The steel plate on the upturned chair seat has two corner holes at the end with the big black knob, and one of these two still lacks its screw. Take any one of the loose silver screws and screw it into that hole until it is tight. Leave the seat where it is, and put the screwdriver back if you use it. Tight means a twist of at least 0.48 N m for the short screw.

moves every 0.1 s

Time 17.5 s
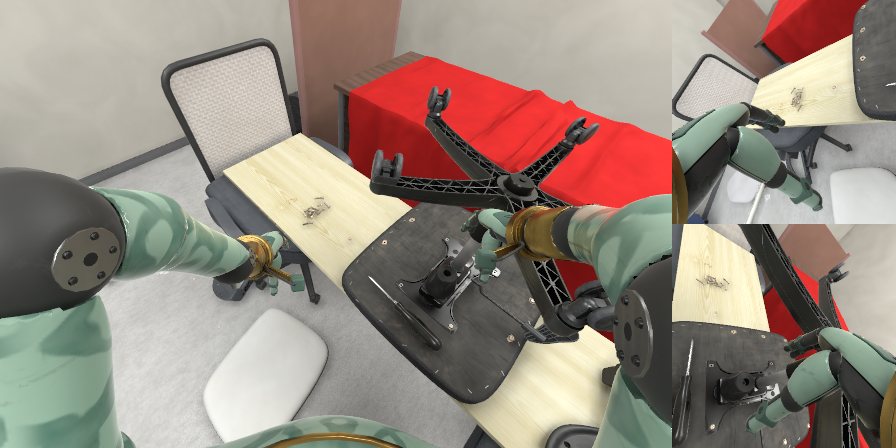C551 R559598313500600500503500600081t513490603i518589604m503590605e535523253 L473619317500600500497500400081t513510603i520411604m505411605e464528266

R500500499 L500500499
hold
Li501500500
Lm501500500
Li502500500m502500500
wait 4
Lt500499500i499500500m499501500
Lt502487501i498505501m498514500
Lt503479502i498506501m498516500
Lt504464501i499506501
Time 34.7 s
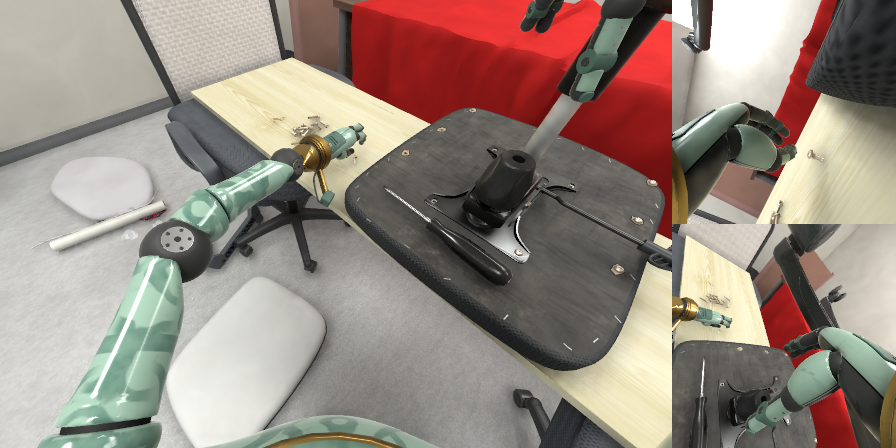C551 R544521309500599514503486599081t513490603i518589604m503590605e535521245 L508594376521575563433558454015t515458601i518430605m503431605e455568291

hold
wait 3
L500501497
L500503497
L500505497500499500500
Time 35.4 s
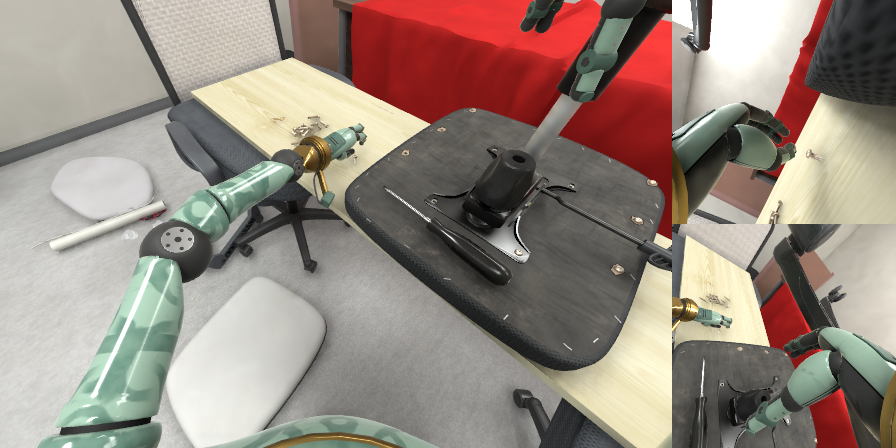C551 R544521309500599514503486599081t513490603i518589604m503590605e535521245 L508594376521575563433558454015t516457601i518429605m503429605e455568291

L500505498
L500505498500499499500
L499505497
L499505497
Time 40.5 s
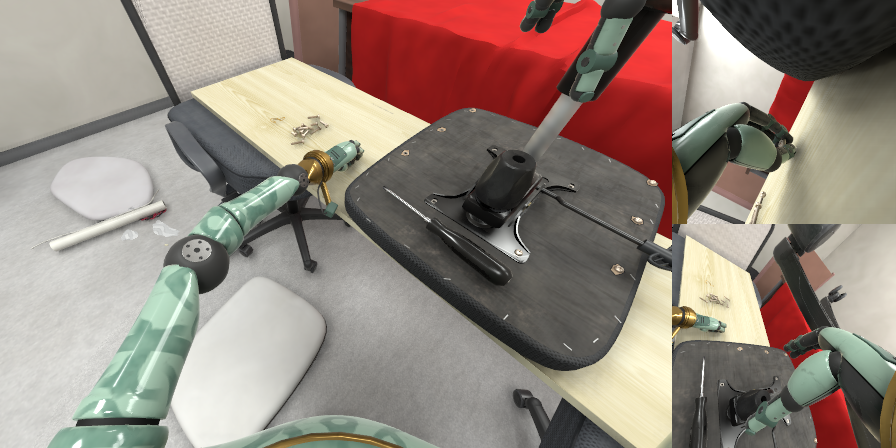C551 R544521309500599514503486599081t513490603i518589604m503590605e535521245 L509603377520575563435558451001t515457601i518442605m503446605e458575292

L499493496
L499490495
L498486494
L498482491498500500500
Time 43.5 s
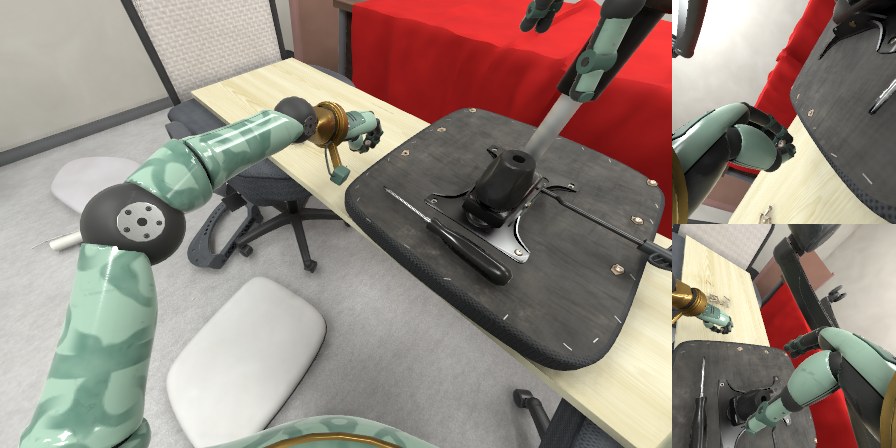C551 R544521309500599514503486599081t513490603i518589604m503590605e535521246 L515580357514591538426536442001t515457601i518442605m503446605e459547284

L524492476494505502500
L525492476494505502500
L525493476494505503500
L524495476494506503500
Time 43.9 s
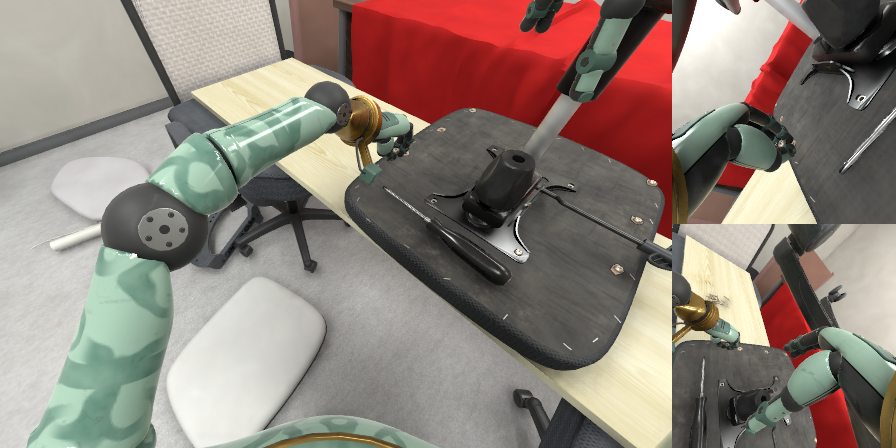C551 R544521309500599514503486599081t513490603i518589604m503590605e535521246 L525577349513595530422528445001t515457601i518442605m503446605e465545282

L525498475494507502500
L524500476495508502500
L524502476495508502500
L523505477495508501500
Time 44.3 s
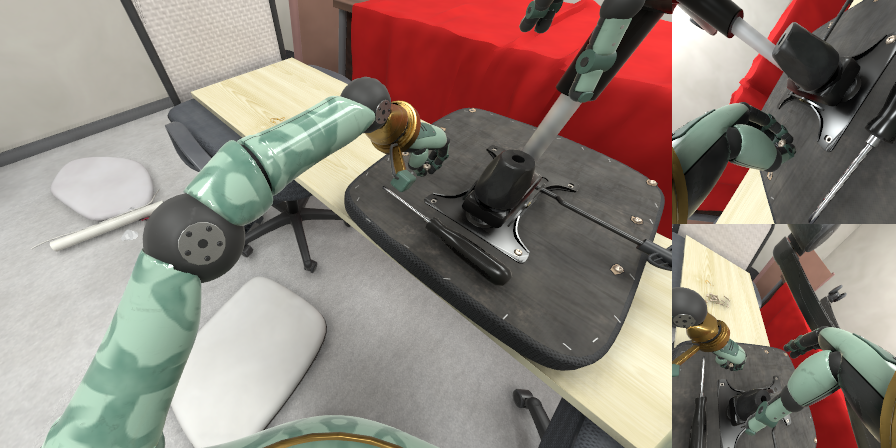C551 R544521310500599514503486599081t513490603i518589604m503590605e535521246 L538577337512597519414520453001t515457601i518442605m503446605e473546280

L517509482497507501500
L510512488498505501500
L503513493
L499511497
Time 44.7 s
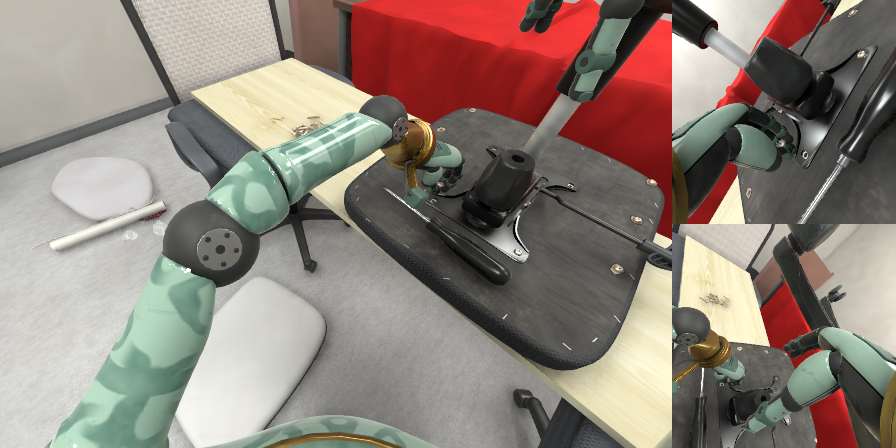C551 R544521310500599514503486599081t513490603i518589604m503590605e535521246 L542582333512598516411517458001t515457601i518442605m503446605e476548280

L498508499
L499505499
hold
hold
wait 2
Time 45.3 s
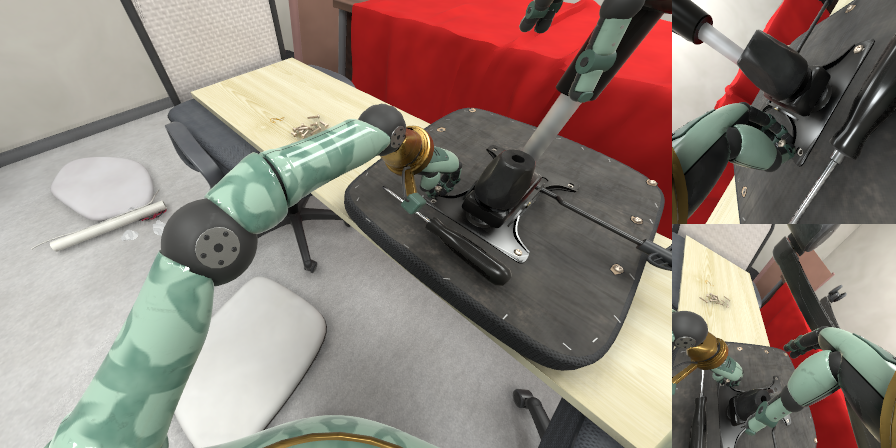C551 R544521310500599514503486599081t513490603i518589604m503590605e535521246 L542584333512598516411518458001t515457601i518442605m503446605e475548281

hold
hold
L498500499
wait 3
L499501497
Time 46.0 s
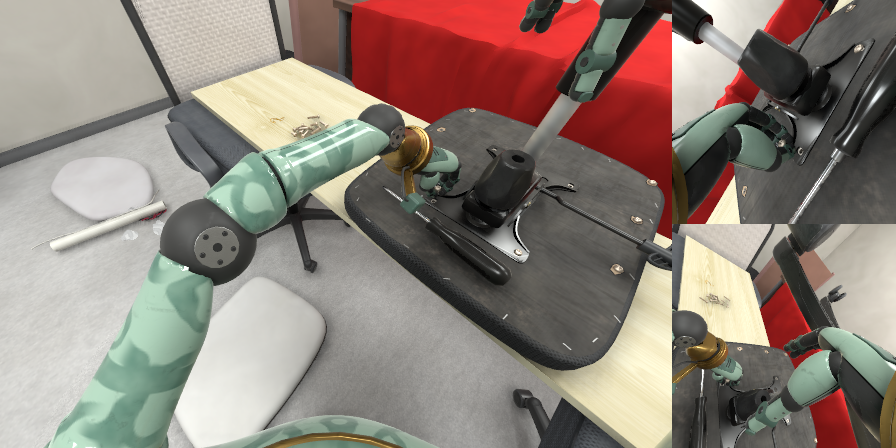C551 R544521310500599514503486599081t513490603i518589604m503590605e535521246 L542584333512598516411518458001t515457601i518442605m503446605e475548281

L498502496
L498502497
L498503498
L499503498
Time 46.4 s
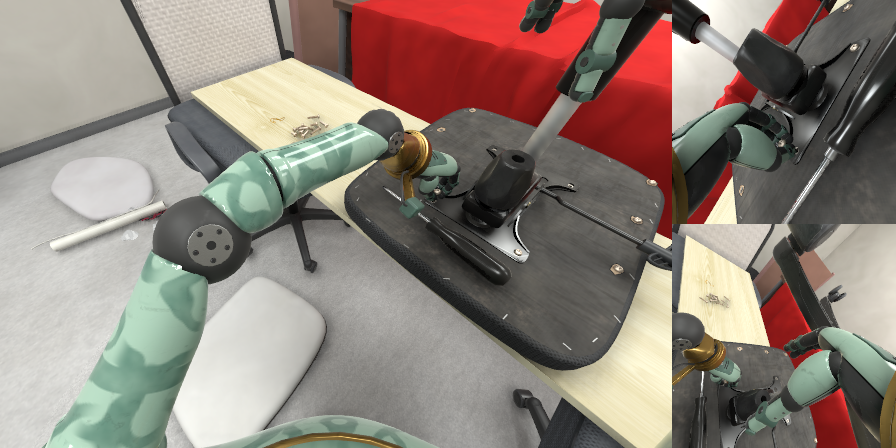C551 R544521310500599514503486599081t513490603i518589604m503590605e535521246 L541585332512598516411518458001t515457601i518442605m503446605e474547281

L499502499
hold
hold
hold
L498501498
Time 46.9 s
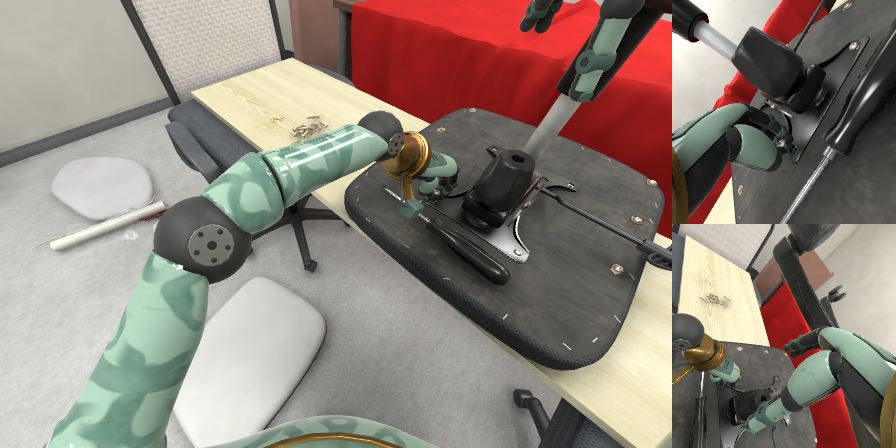C551 R544521310500599514503486599081t513490603i518589604m503590605e535521246 L541586332512598516411518458001t515457601i518442605m503446605e474547281

L498502498
L499502498
L499502499
hold
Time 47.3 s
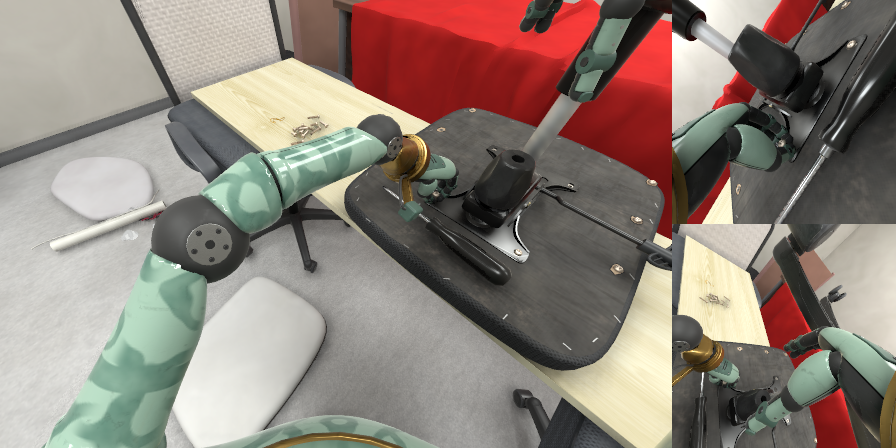C551 R544521310500599514503486599081t513490603i518589604m503590605e535521246 L541587332512598516411518458001t515457601i518442605m503446605e474547281

L499501499
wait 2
Li500501501m500501500
L500500499
hold
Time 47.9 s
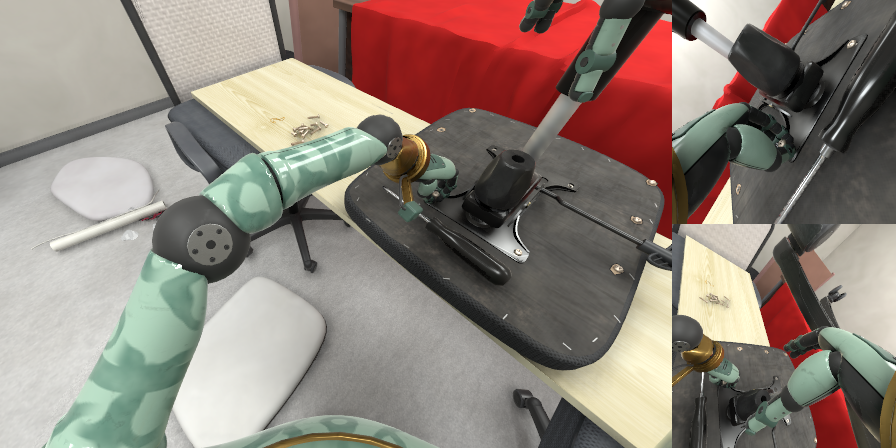C551 R544521310500599514503486599081t513490603i518589604m503590605e535521246 L541587332512598516411518458000t515457601i518443606m503447605e474547281

Li501501501
Li501500500
Li501499499
Li501498498
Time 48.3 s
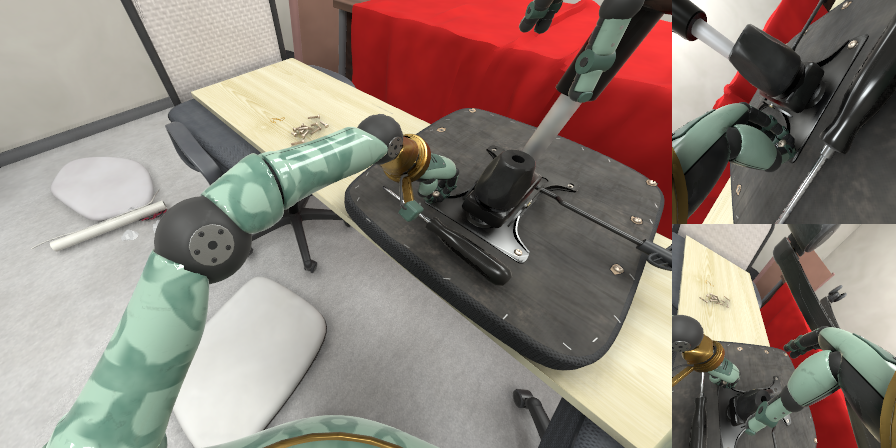C551 R544521310500599514503486599081t513490603i518589604m503590605e535521246 L542587332512598516411518458000t515457601i518443606m503447605e474548281

Li500497498
hold
Li499500500m500499500
Li499499501m500496500
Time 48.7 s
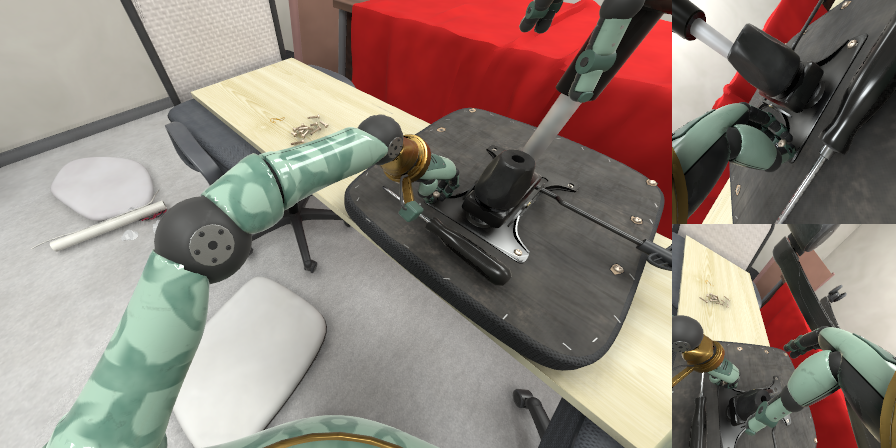C551 R544521310500599514503486599081t513490603i518589604m503590605e535521246 L542587332512598516411518458001t515457601i518441604m503447605e474548281

Lm500494500
Lm500494500
Lm500499500
Lm500502500
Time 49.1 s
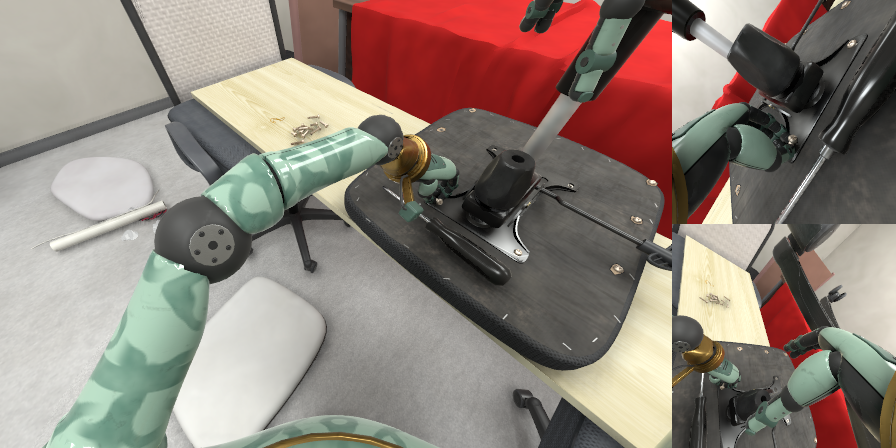C551 R544521310500599514503486599081t513490603i518589604m503590605e535521246 L542587332512598516411518458004t515457601i517440605m503442605e474548281

Lm500503500
hold
hold
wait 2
Le498506504
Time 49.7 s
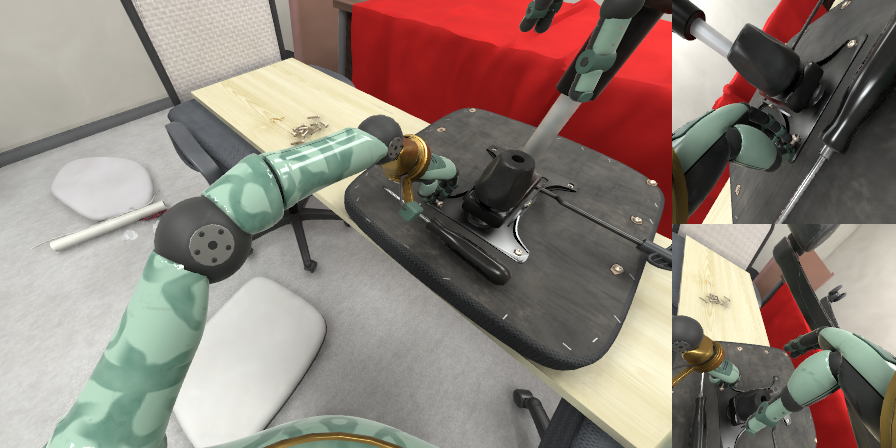C551 R544521310500599514503486599081t513490603i518589604m503590605e535521246 L542587332512598516411518458003t515457601i517440605m503444605e474548281

Le497509506
Le495511507
Le495512508
Le496512507
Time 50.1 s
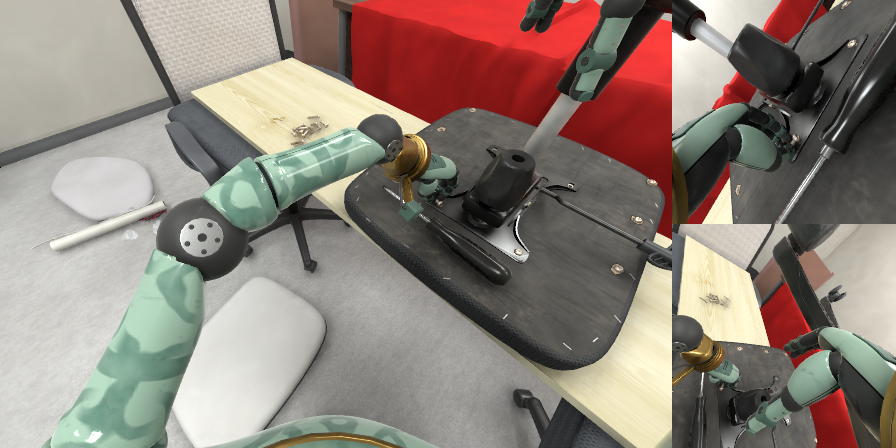C551 R544521310500599514503486599081t513490603i518589604m503590605e535521246 L542587332512598516411518458003t515457601i517440605m503444605e472551284

Le498512506
L499498498
L499495498
L499492497503500500500
